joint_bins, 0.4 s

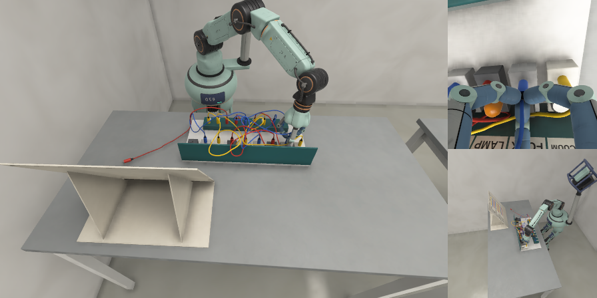R joints -28 47 61 -12 67 -9, 559 274 73, 4 -12 -99, 74 67 -5, 5, tips 0 -11 132, 9 5 133, -8 5 133. Torso joints 255. Base. Camera 1130 -36 688, -67 6 -74, 11 99 -2

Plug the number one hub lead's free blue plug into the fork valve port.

129 131 128 128 125 128 0 128 132 124 121 124 122 135 124 122 128 128 128 128
